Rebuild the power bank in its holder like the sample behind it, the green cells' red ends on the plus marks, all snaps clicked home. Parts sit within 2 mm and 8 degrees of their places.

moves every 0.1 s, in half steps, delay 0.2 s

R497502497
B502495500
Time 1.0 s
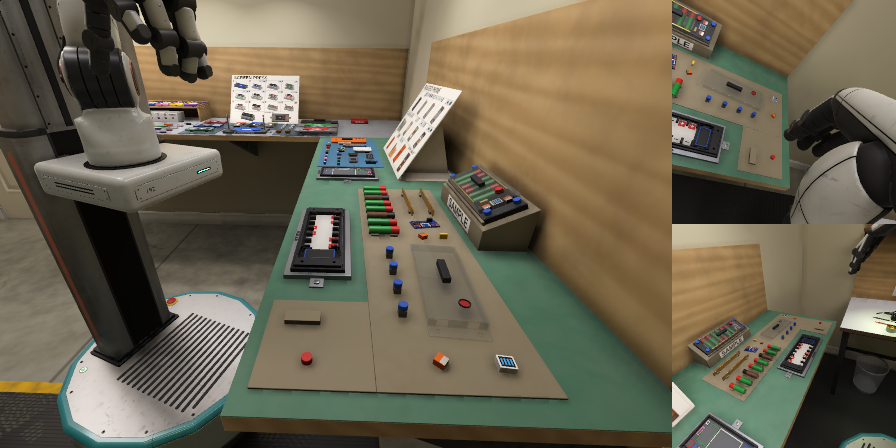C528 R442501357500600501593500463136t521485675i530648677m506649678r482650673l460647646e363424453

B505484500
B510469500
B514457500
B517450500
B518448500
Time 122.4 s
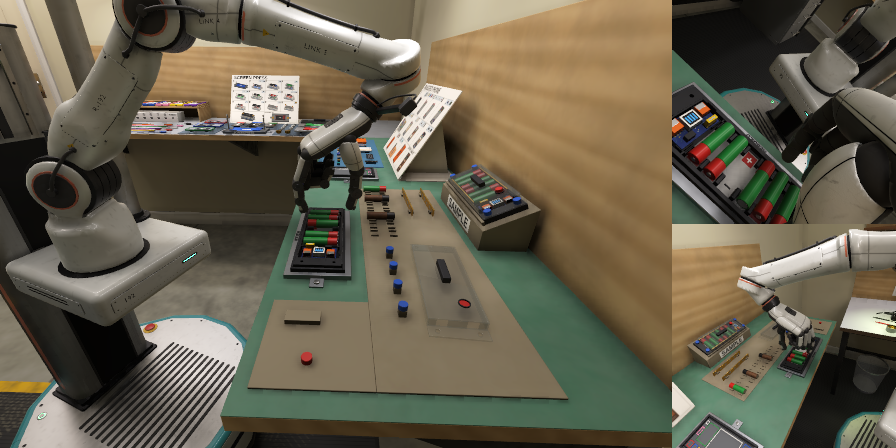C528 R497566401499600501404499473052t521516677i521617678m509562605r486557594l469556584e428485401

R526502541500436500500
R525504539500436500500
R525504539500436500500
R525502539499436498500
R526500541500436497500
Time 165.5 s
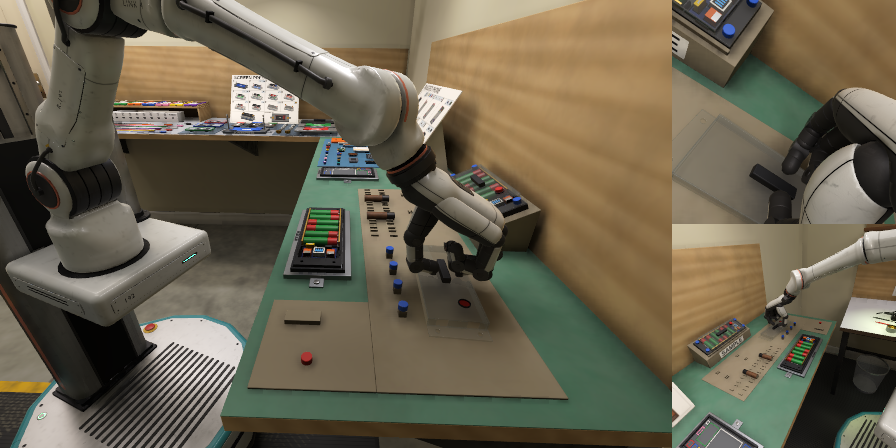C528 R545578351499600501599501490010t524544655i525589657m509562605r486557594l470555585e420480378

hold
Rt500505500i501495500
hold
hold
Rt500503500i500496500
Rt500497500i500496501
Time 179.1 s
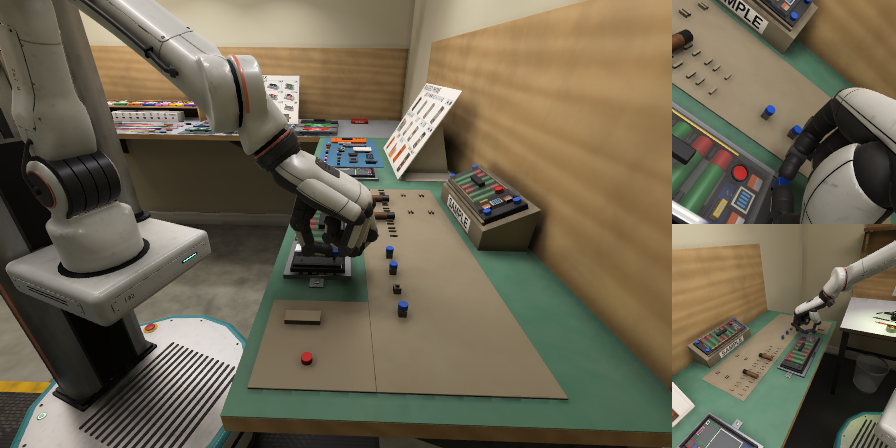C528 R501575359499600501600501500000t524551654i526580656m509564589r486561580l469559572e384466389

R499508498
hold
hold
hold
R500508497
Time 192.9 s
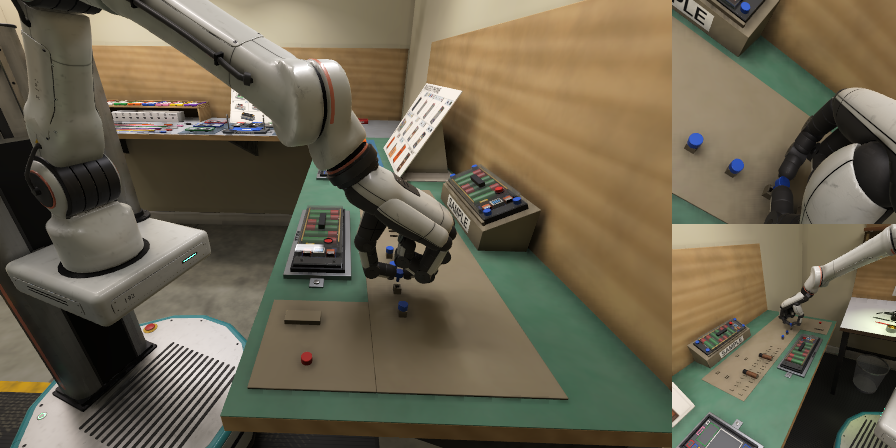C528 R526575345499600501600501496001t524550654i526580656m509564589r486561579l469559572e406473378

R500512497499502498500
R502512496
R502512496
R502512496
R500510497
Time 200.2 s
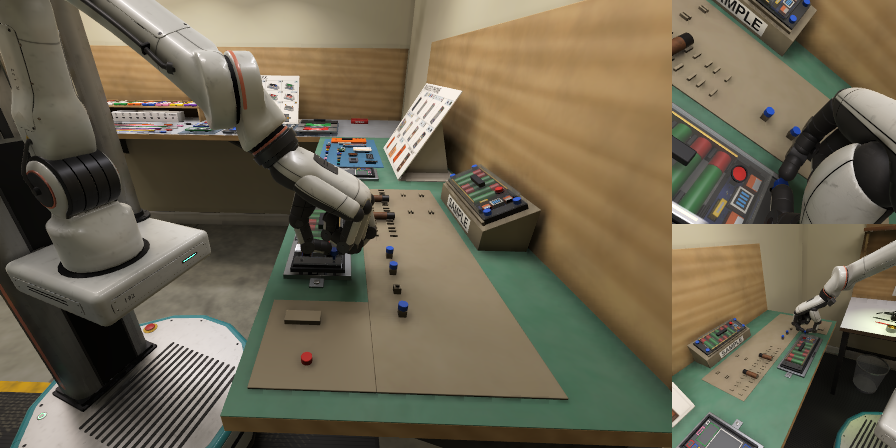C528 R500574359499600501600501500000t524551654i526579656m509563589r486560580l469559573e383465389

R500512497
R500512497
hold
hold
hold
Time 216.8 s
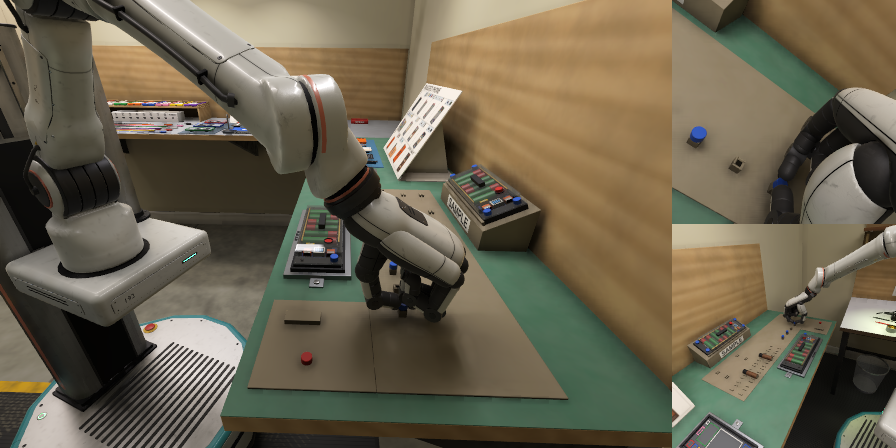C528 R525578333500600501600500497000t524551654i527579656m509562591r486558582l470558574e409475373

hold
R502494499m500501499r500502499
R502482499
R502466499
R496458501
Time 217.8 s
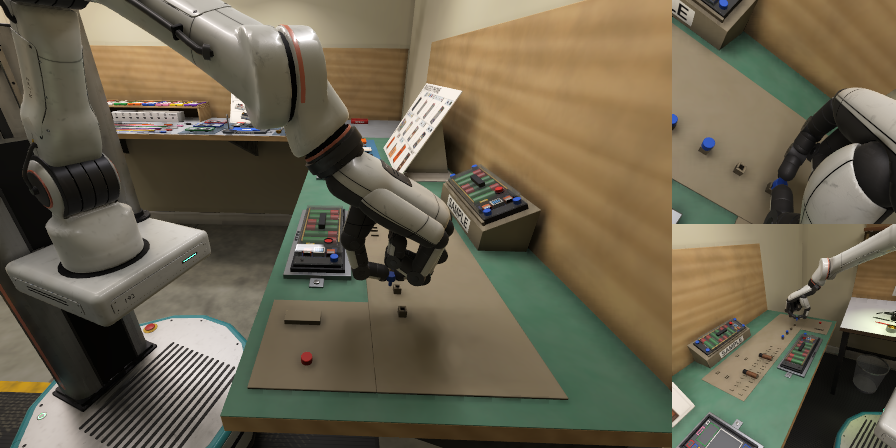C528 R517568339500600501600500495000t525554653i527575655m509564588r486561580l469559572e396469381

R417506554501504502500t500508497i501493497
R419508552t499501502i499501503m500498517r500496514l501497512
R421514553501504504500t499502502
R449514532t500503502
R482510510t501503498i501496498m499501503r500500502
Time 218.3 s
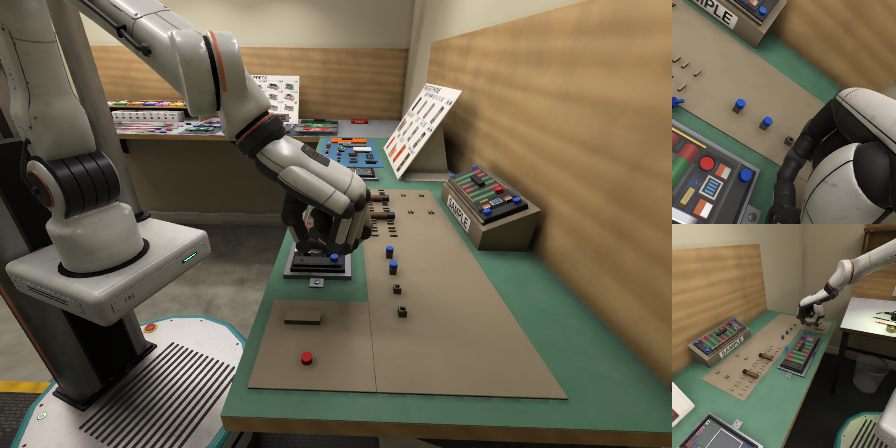C528 R494569354501600500600499491000t524556654i527574656m509561597r486558587l470556579e373465393

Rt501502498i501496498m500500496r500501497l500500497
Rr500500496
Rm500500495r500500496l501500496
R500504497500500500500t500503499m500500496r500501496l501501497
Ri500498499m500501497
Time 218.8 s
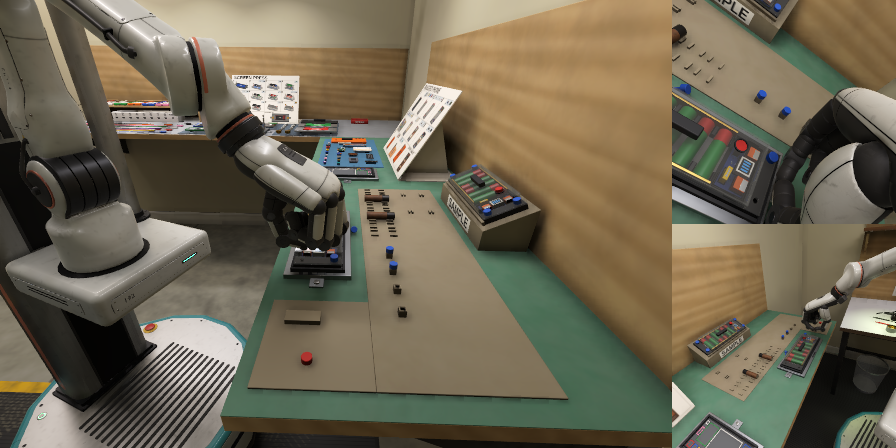C528 R489570357499600501600501490000t524556654i527574656m509562601r486557590l470556581e372465394

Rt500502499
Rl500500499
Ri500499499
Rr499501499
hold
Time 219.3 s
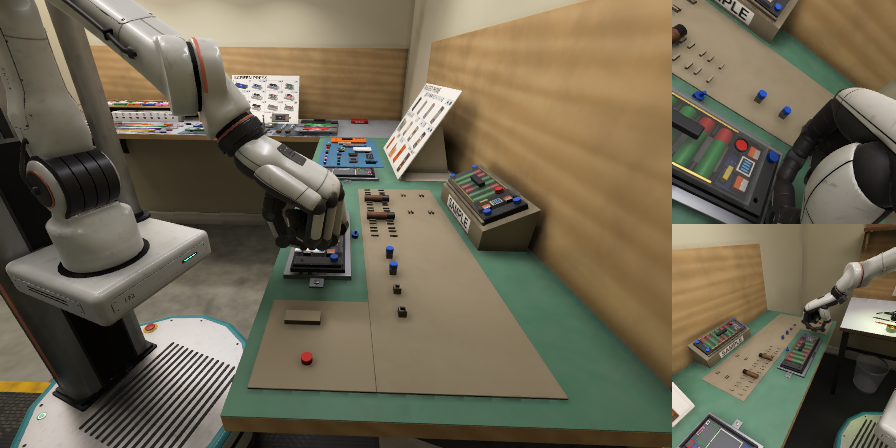C528 R489570357499600500600501490000t524556655i527574656m509562597r486558587l470557578e371465394

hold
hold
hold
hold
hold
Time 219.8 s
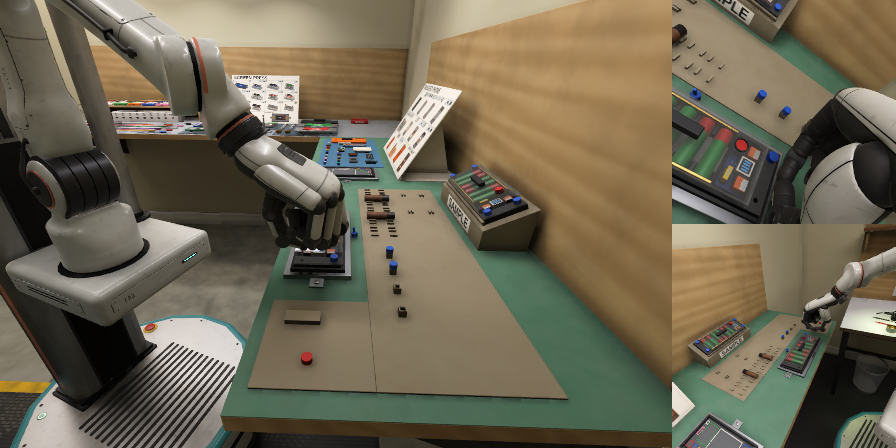C528 R489570357499600500600501490000t524556654i527574656m509563597r486559586l470557578e371465394

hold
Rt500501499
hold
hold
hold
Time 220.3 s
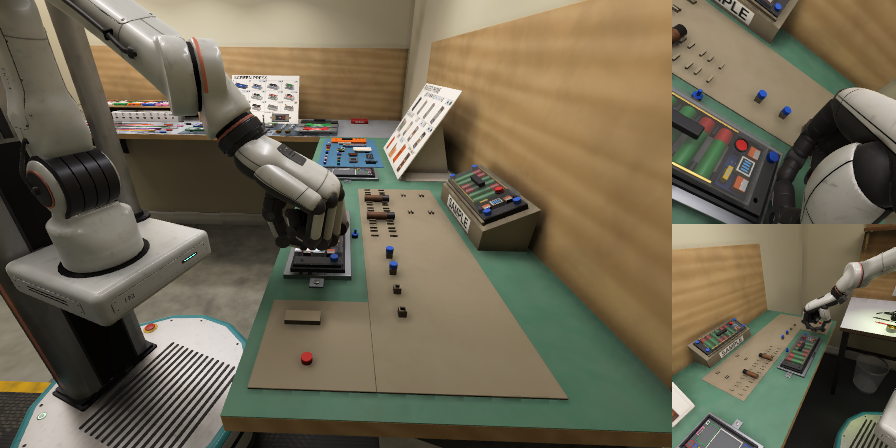C528 R489570357499600500600501490000t524556654i527574656m509563597r486559586l470557578e371465394

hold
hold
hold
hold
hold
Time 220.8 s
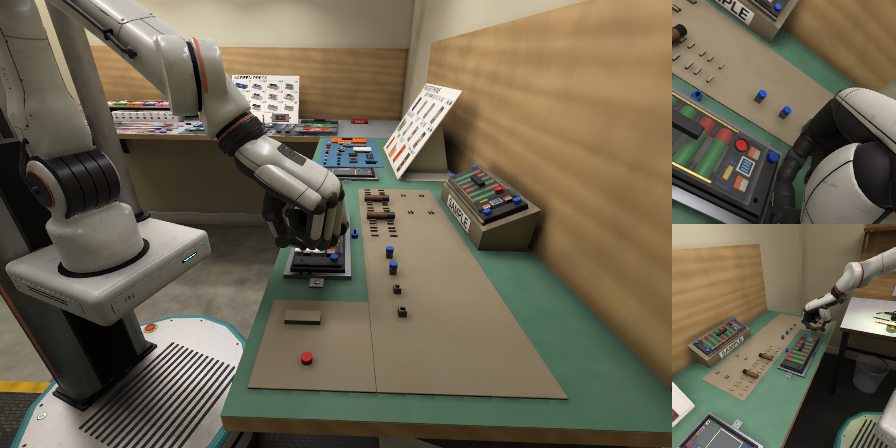C528 R489570357499600500600501490000t524556654i527574656m509563597r486559586l470557578e371465394

R507494505502490499500i500500499
R510486512504478499500t500496500i499505500m500499502r500499502l501500502
R515490518506470501500t500489500i498513500m500500503r500498504l500500502
R518500521506464501500t500486501i498516501r500498505l500499502
R519504523507462502500m499500503r500498504l500500502
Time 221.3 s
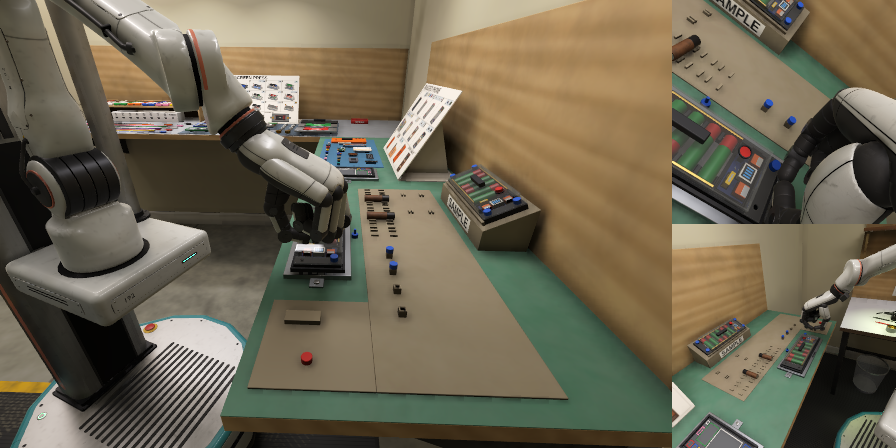C528 R491567360500600502600500504000t524552654i526580656m509562599r486558588l470557579e374465393

R518504521507462502500m499500503r500500503l500500502
R519504523508462501500t500499500i500502500m500500503r500501502l500500502
R519504523508462501500m500500503r500501502l500500502
R519504523508464504500m500500503l501500502
R521504525508464504500
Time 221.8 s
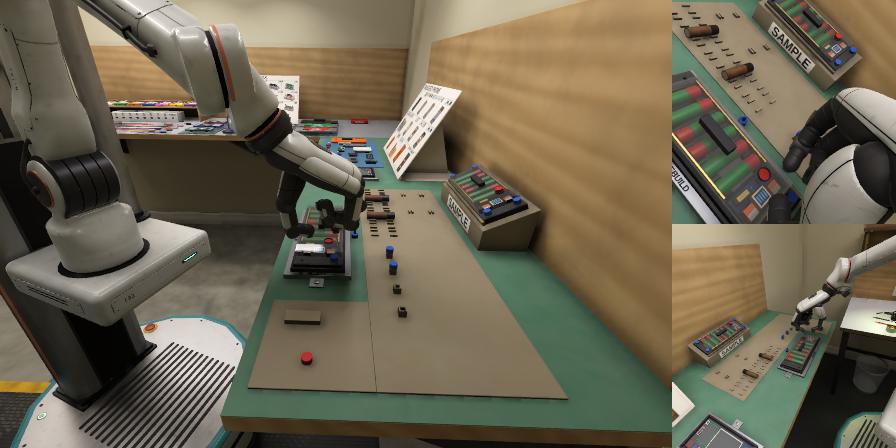C528 R496567367497600506592500539014t524542655i525592657m509562603r486557593l469556583e385466387

R521504525507464502500l501499501
R519504523505462503500
R519504523507462505500l500499501
R521504525507464505500
R521506525505464506500
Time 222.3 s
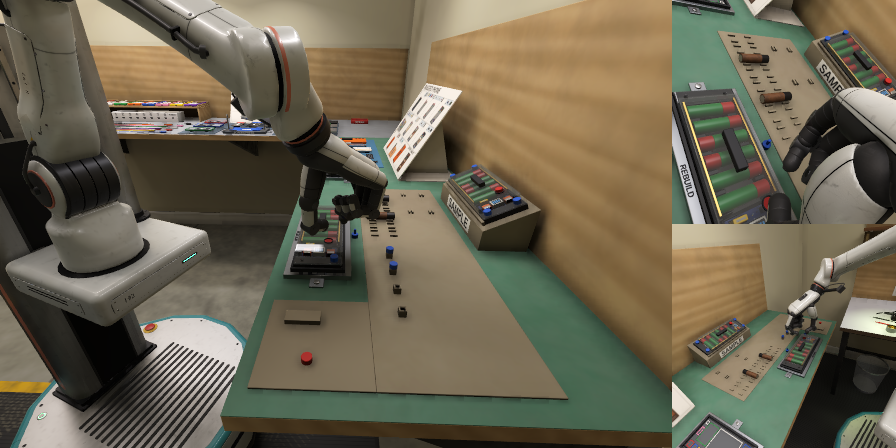C528 R501567375491599509573500569014t524542655i525592657m509562605r486557594l470555584e398470381

R521504525505464506500
R521504525505464506500
R521504525504464505500
R522506526504462505500t500501500
R521504525504462507500
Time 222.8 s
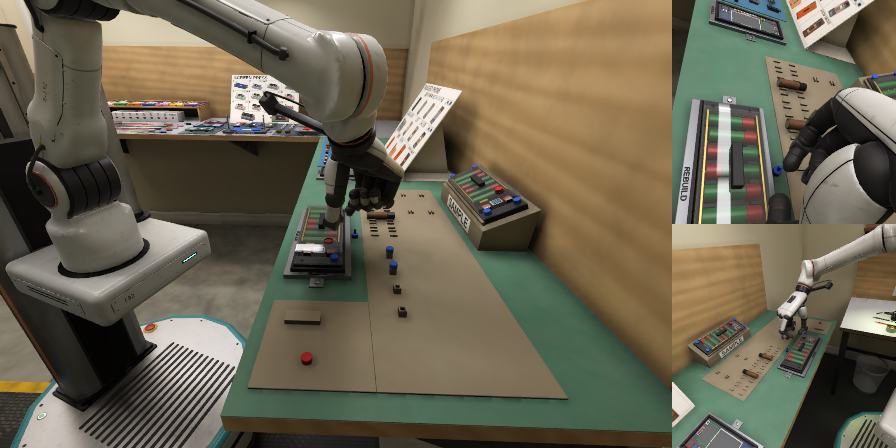C528 R506567382484598508545500589014t524542655i525592657m509562605r486557594l469555585e413476378

R519504526504464507500
R519506526502464506500
R519518526501466507500
R519530523501470507500
R512546514501480504500
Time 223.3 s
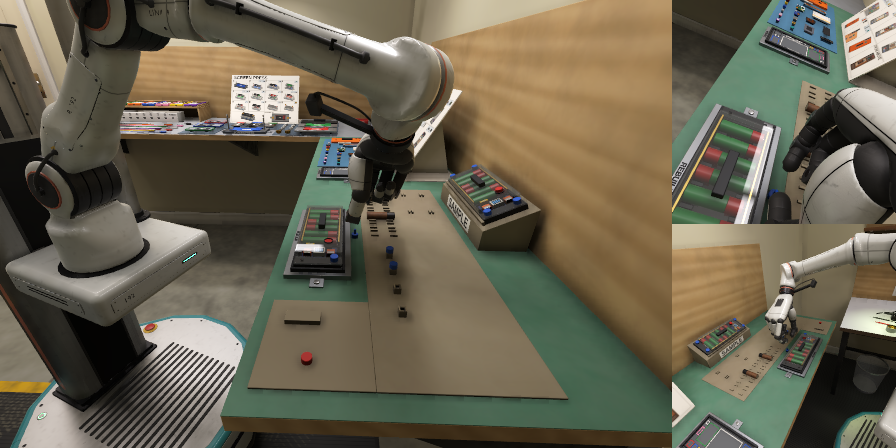C528 R510569389477597502511500599013t524543655i525592657m509562605r486557594l469555585e429487378

R504552502
R500536497
R500514497
hold
hold
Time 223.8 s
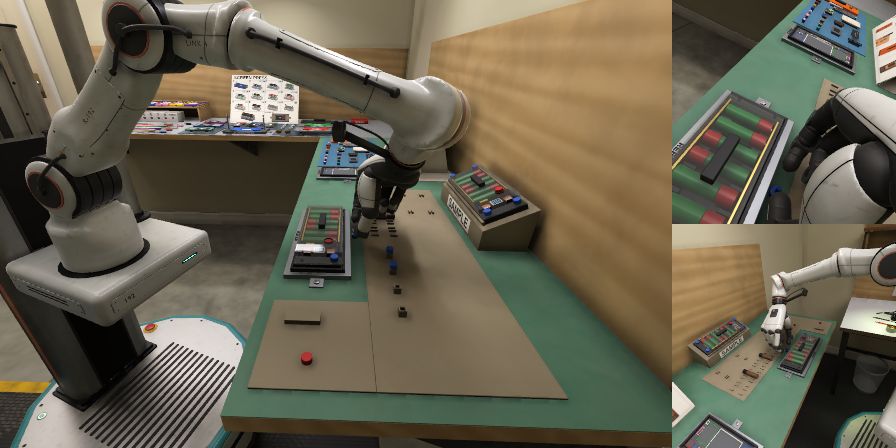C528 R511577391475597501502500600013t524543655i525592657m509562605r486557594l469555585e435492379

R503516497
R503530497
R500532497
R500524497
R500514497
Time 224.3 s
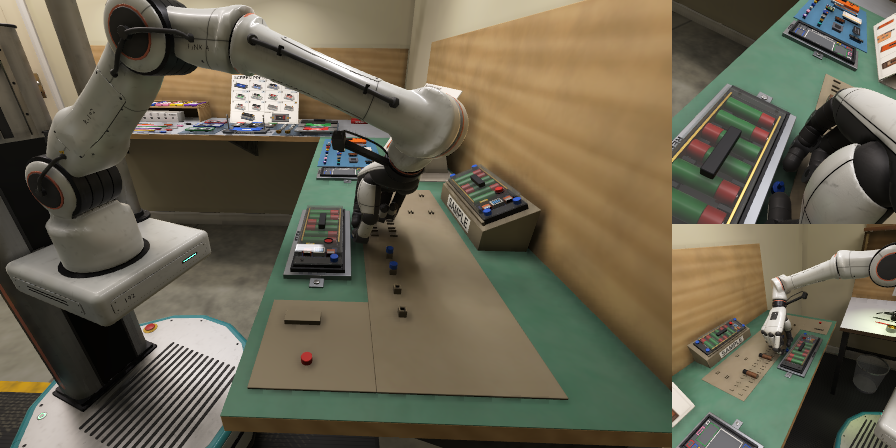C528 R511582391475597501502500600013t524543655i525592657m509562605r486557594l469555585e436493379

hold
hold
Rt500503499i500497499m500500497r500500497l501501498
Rm500499495r500500496l501501496
R502500499t500502499r500500496
R502494499i500498500m500500495r500500496l501501496
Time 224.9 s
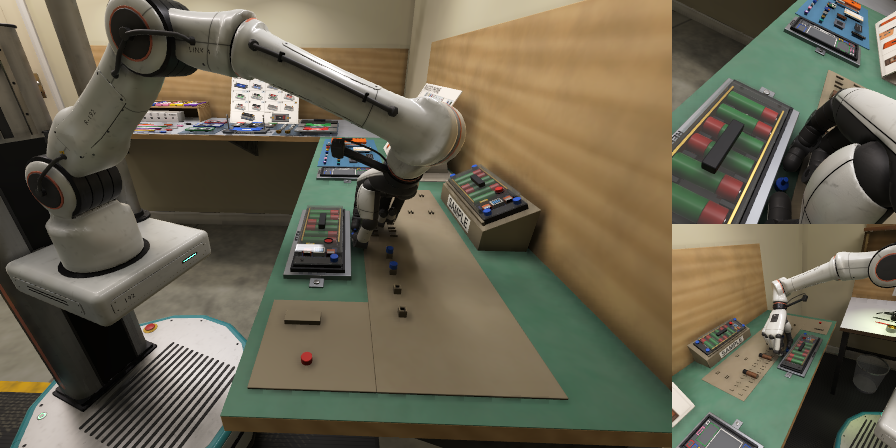C528 R511583391475597501502500600012t524544654i525592656m509562605r486557594l470555584e436493378

R502490499i500498500m500500495r500500496l500501497
R500488497t500502501i500496501m500501506r500500504l500499504
R500492497t500503501i500496501m500500508r500500506
Rt500503501i500496501
Rt500503500i501495500
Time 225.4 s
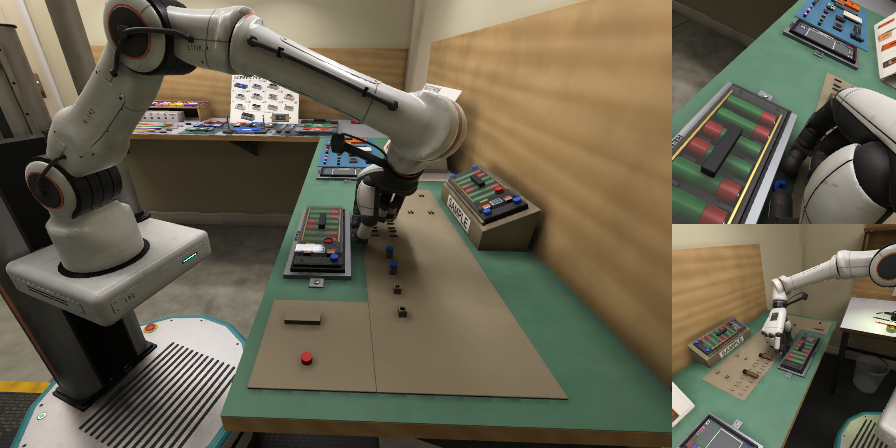C528 R511581391475597501502500600007t524546654i525588656m509561599r486557589l470557580e435493379

Rt500503500i501494499
Rt500503500i501494499
Rt500503500i500495500
Rt500503500i500495500
Rt500504500i500495500
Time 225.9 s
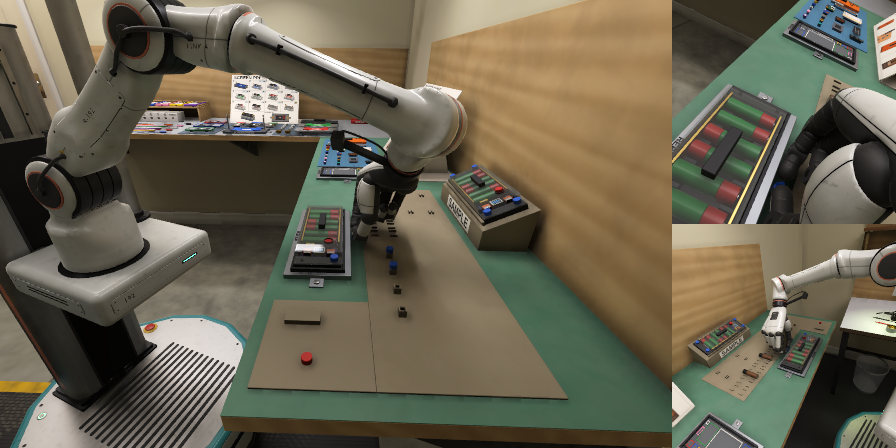C528 R511580391475597501502500600000t524551655i526579656m509561605r486557594l470555584e435493379

Rt500504500
Rt500500499i500499500
Rt501501498i501498498m500500498r500500498l500500499
Rt501503498i501496497m500499495r500500496l501500496
R502504499r500500496
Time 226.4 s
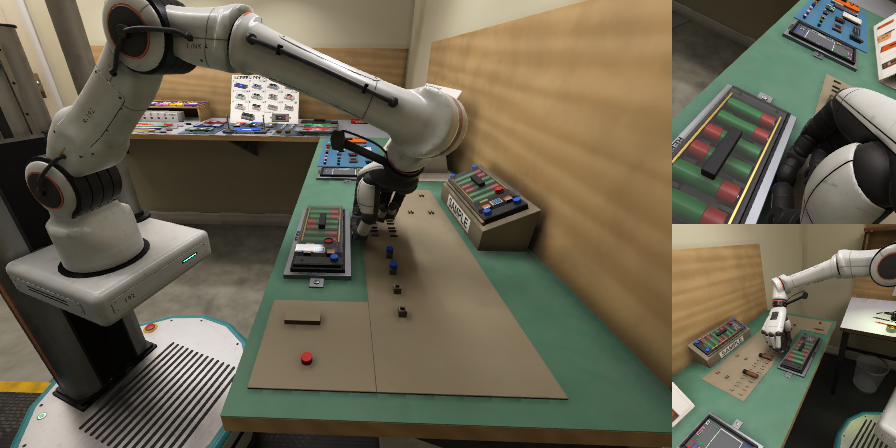C528 R511580391475597501502500600000t524554655i526576657m509561605r486557594l470555584e435493379

Ri500497499m500500495r500500496l501501496
Rt500503499m500500495r500500496l501501496
Rr500500496
Rm500500496r500501496l500501497
R500504497t500502499
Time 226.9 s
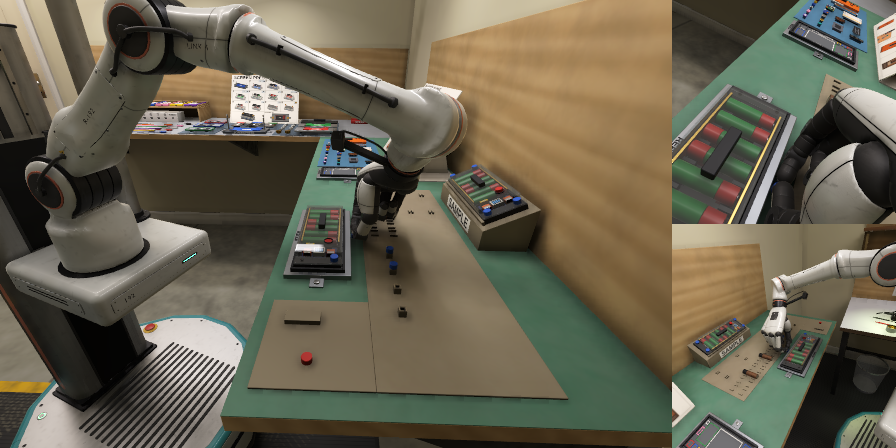C528 R511580391475597501502500600000t525554654i526575656m509561597r486557587l470556578e435493379

Rt500501500i500499500m500500501r500500501l500500501
Rt500499500i500501500r500499503
Rt500498500i500502500
Rt500497500i500502500m500500501r500500501
Rt500497500i499503500
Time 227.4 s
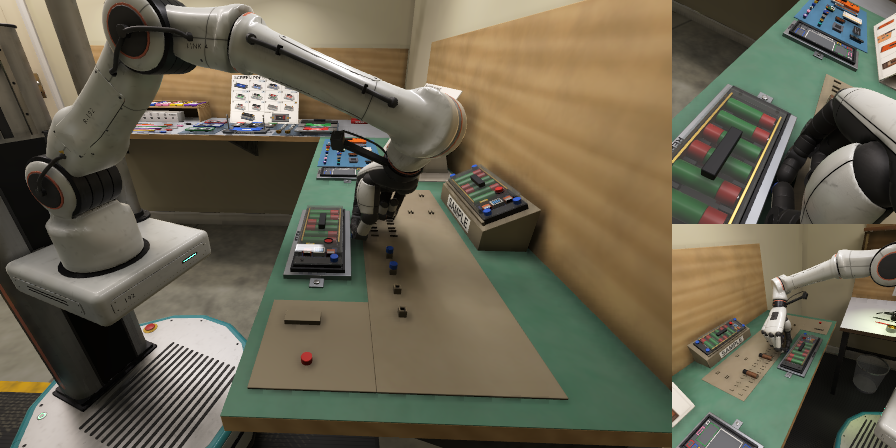C528 R511580391475597501502500600000t524554654i526576657m509561597r486557587l470557578e435493379

Rt500494500i499508500m500500502r500500501l501499502
Rt500490500i498512499m500500503r500500503l501499503
Rt500493500i499510500m499502505r499501505l500499505
Rm499502505r499500503l500500503
Rm500500503r500500503l500500503
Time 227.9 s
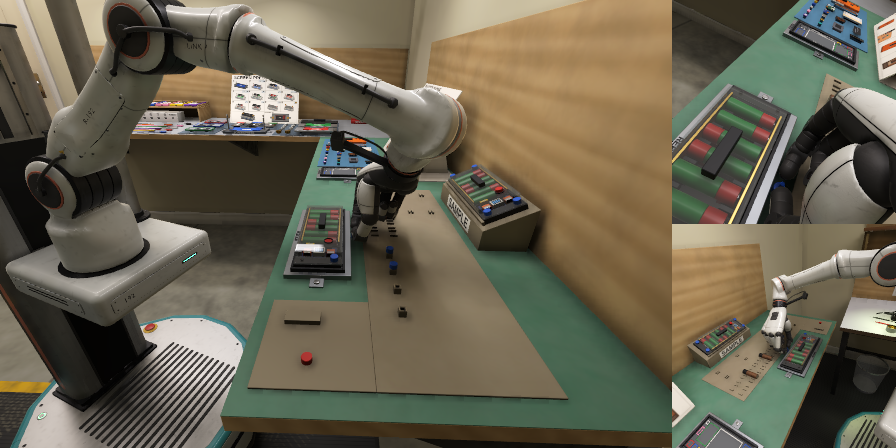C528 R511580391475597501502500600008t524544654i525587656m509561599r487556589l470556580e435493379

Rm500500503r500500502
hold
Rm500500502
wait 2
R502508499
R502514499
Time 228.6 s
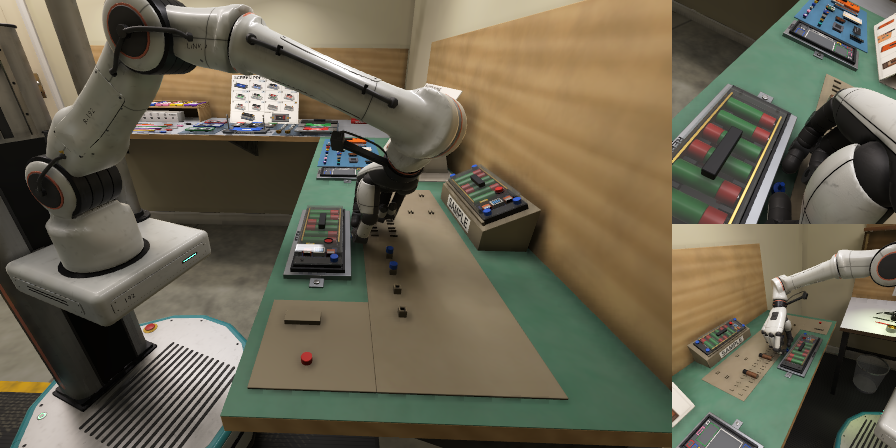C528 R511580391475597501502500600012t524543654i525590657m509561605r486557594l470556584e435493379

R500516497
R502514496
R502510496502500499500
hold
hold
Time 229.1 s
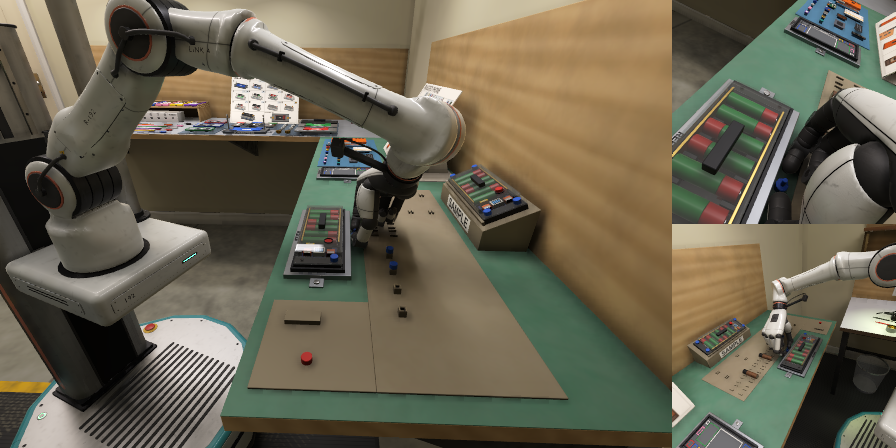C528 R511583391475597501502500600011t524543654i525590656m509561605r486557594l470556584e436493378

hold
Rt500505500i500495500
hold
Ri500495500
Rt500502500i501495500
R500504497t500502500i501495500
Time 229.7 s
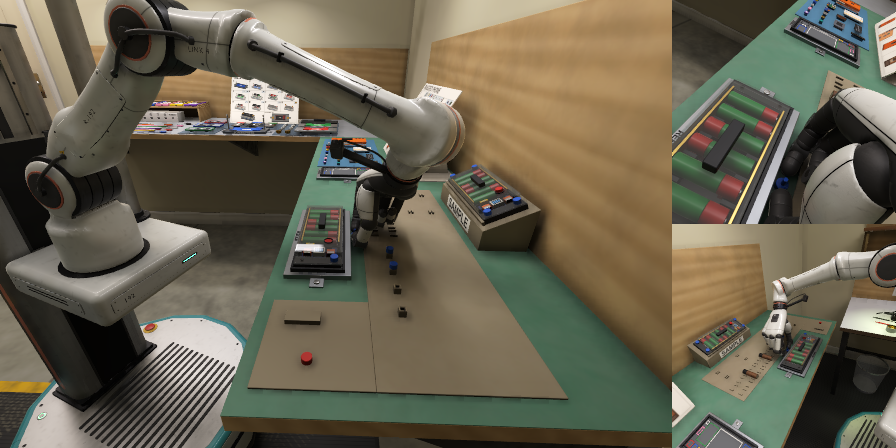C528 R511583391475597501502499600005t524547654i525586656m509561605r486557594l470556584e436493378

Rt500502500i501495500
R502504499t500503500i500495500
Rt500499500i500499500
Rt500502499i500498498m500500498r500500499l500500499
Rt501504498i501497497m500499495r500500496l501500496
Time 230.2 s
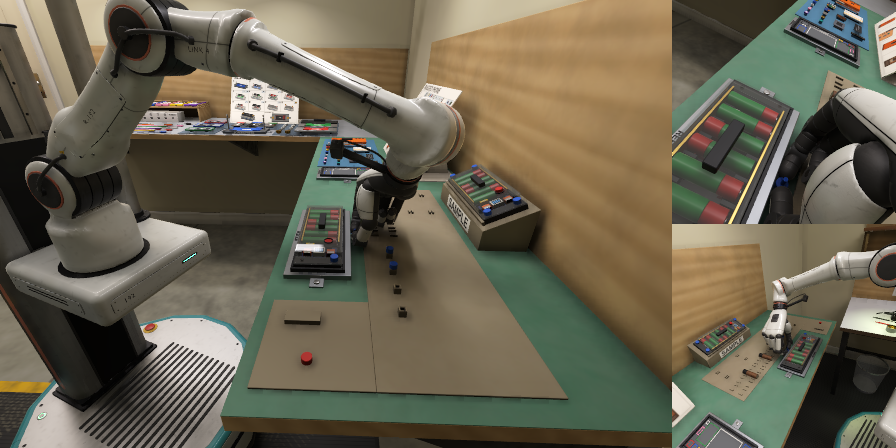C528 R511583391475597501502499600001t524549654i526580657m509561605r486557594l470556584e436493378

Rt501505498i501496497l501501496
Ri500496499m500500495r500500496l501501496
Rt500504499i500496499m500500495r500500496l501501496
Rr500501496
Rt500505499m500500496r500501496l500501497
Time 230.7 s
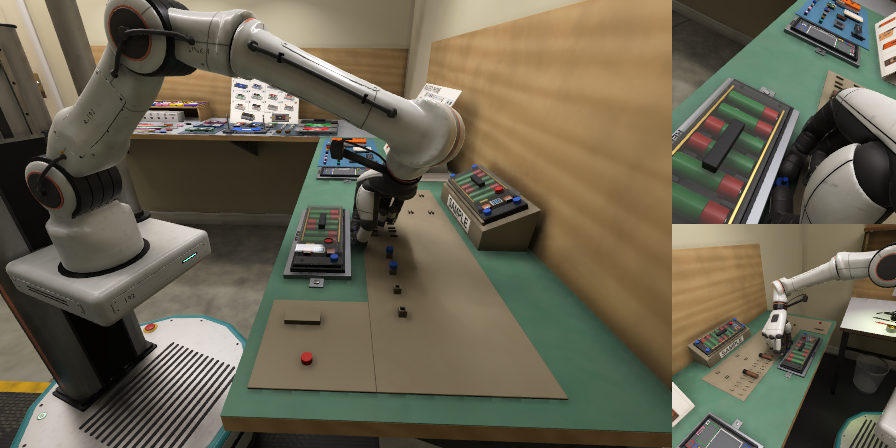C528 R511583391475597501502499600000t525550654i526580656m509561598r486557588l470557579e436493378

Ri501495498m500500496r500501496l500501497
hold
Rt501506498m500501496r499501496l500501497
hold
Rr499502498l500501498
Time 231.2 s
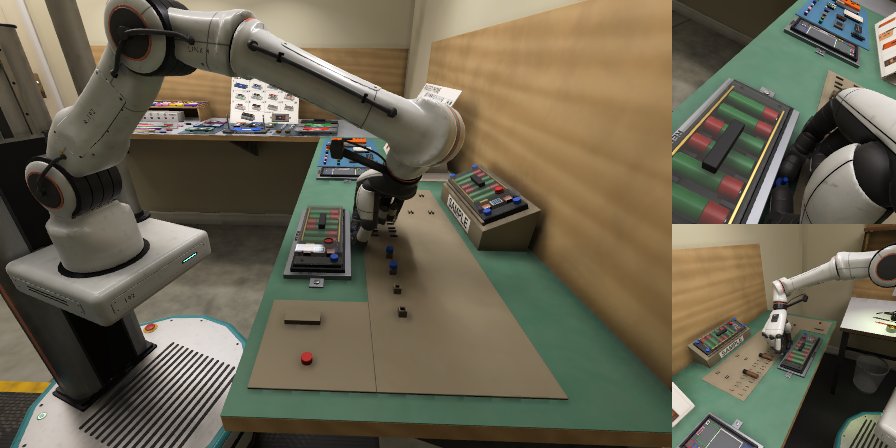C528 R511583391475597501502499600000t524550654i526580656m509561593r486558583l470558575e436493378

Rm500502498r500502499l500501499
hold
Rr500502499
R500502497
R500496497
R500490497
R502488499
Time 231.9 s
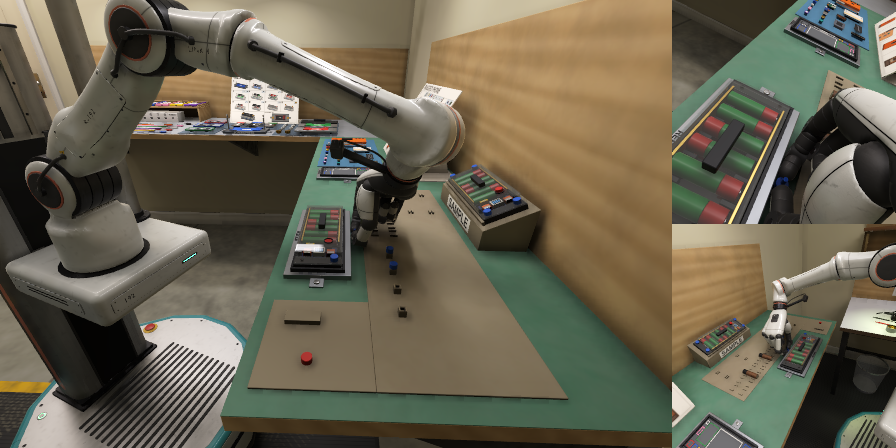C528 R511583391475597501502499600000t525550654i526580656m509564589r486561580l469560572e436493378

R502492499
hold
hold
R502502496
hold
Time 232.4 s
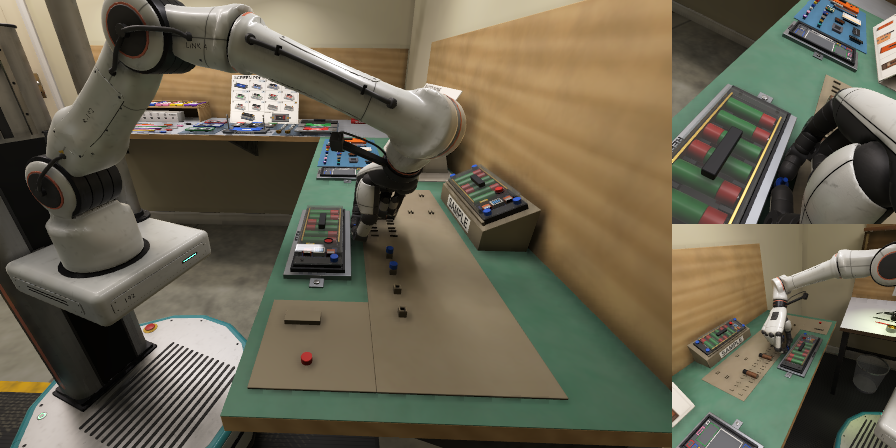C528 R511580391476597501502499600000t525550654i526580656m509564589r486561580l469560572e435492379

R500490497
R500464497
R503444495500504497500
R508442488499512493500
R513458481500520487500
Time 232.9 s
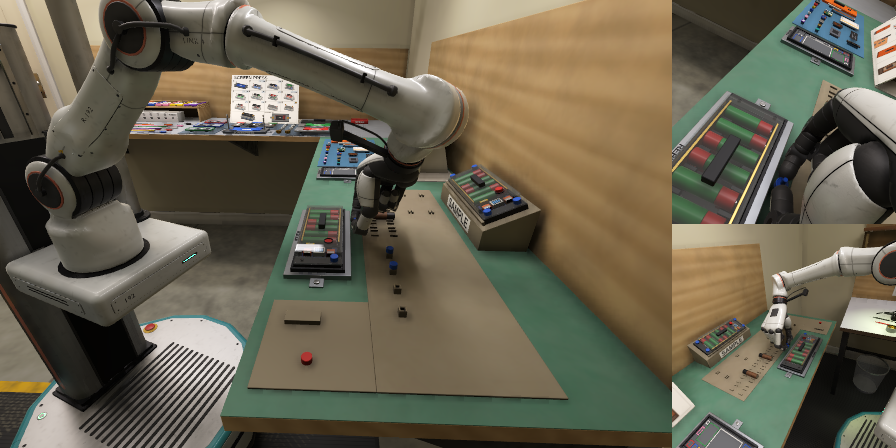C528 R511573391476597501504499600000t525550654i526580656m509564589r486561580l469560572e433490379

R516480476499526483500
R517496473497530481500
R517502473496532480500
R518502475495532478500
R519502476492532478500
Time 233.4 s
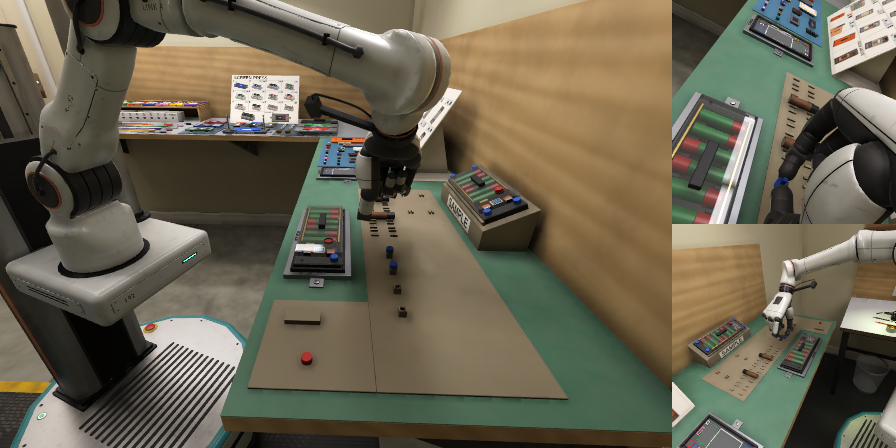C528 R516567385491600503528499596000t525550654i526580656m509564589r486561580l469560572e422482378

R519500473489532478500
R519502476490530479500
R518502477489530481500
R518504477486532480500
R520502478486532480500
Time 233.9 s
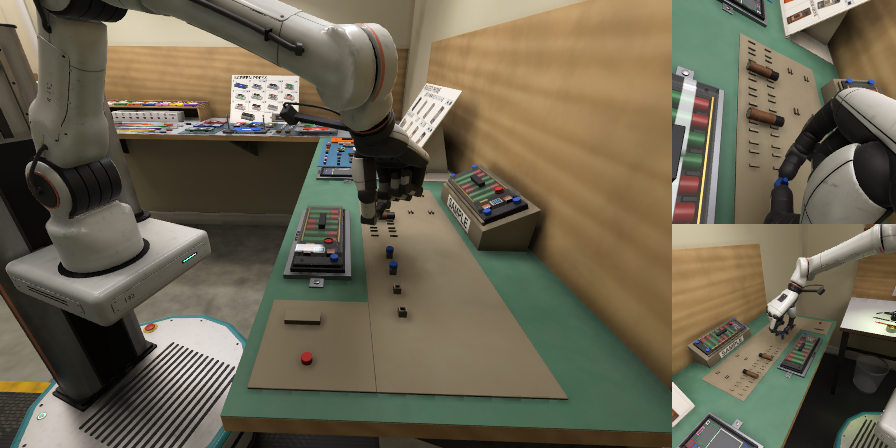C528 R522567379508599495554500584000t525550654i526580656m509564589r486561580l469560572e409474381

R520502478486530480500
R520502478485530482500
R522502479482532484500
R522504479480532485500
R522506479481530487500
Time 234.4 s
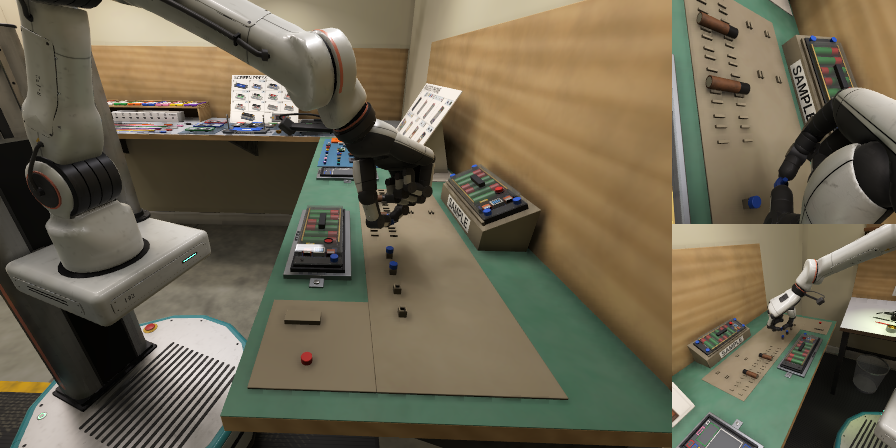C528 R527566373519596479574500567000t525550654i526580656m509564589r486561580l469560572e401470385

R521504482483528489500
R517504486484522490500
R514504488487518490500
R515504487488518492500
R515504487488516495500
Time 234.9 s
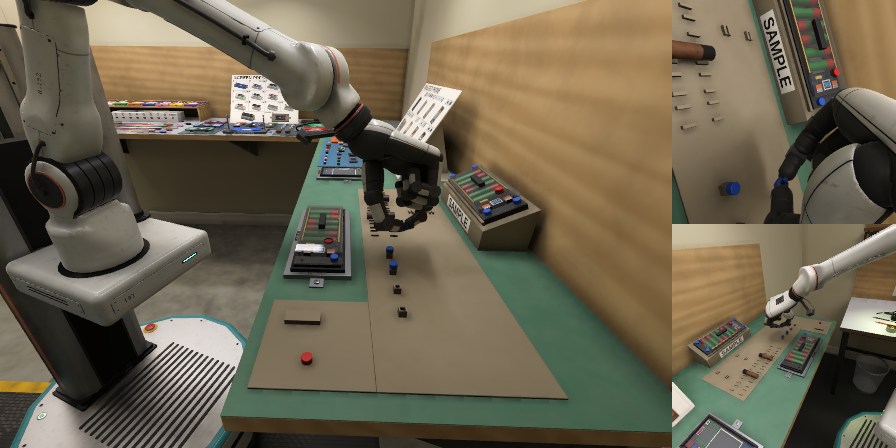C528 R533566367520589459590500544000t525550654i526580656m509564589r486561580l469560572e398469389

R515504490489516496500
R514504488489516496500
R515504487486516496500
R517504486486518496500
R518502487486520496500
